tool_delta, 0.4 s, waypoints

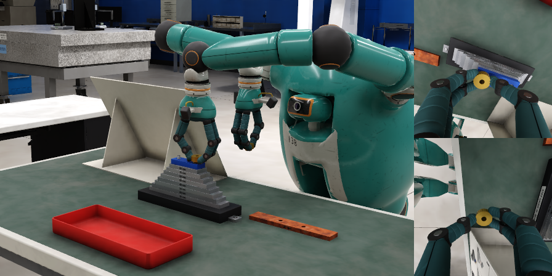R 114 372 1650, 1 100 1, -61 1 -80, 18, tips 0 -18 145, 12 17 146, -12 17 146. L -21 366 1480, -1 100 0, -92 -1 40, 15, tips 0 17 144, 12 -15 145, -12 -15 145. Base. Camera 499, 0 21 98, 100 -1 0

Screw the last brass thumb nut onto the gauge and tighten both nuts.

R500500500500500500485t500508497i500492497m500493498 L498500499501500593485t500468481i500527486m500526487 B500500500
